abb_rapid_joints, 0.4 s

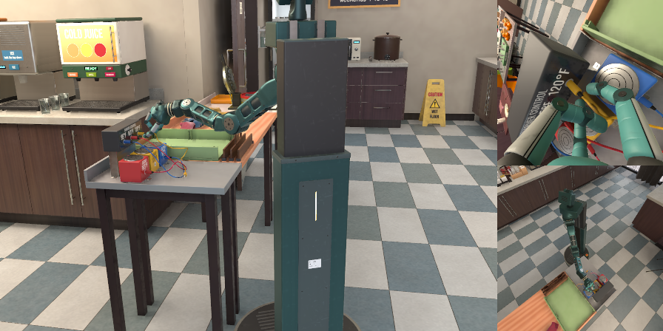R joints -39 46 59 54 -33 128, 581 530 157, 30 64 -71, -29 -65 -70, 30, tips 0 29 106, 18 10 152, -17 10 152. Torso joints 657. Base. Camera -1538 507 645, 93 -20 -30, -21 -98 -2
MoveAbsJ [-39.2,46.2,58.5,54.0,-32.9,127.8], vmax, fine, tool0;
g_MoveTo 29.7;
Set_thumb [0.0,29.3,106.4];
Set_index [17.7,10.2,152.0];
Set_middle [-17.1,9.9,152.3];
Set_torso [656.7];
Set_base [0.0,0.0,0.0];

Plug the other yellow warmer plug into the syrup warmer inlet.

MoveAbsJ [-39.3,47.3,70.2,43.7,-51.5,140.6], vmax, fine, tool0;
g_MoveTo 29.4;
Set_thumb [0.0,29.4,106.2];
Set_index [17.9,10.4,151.9];
Set_middle [-17.3,9.8,152.1];
Set_base [-0.1,0.0,0.0];
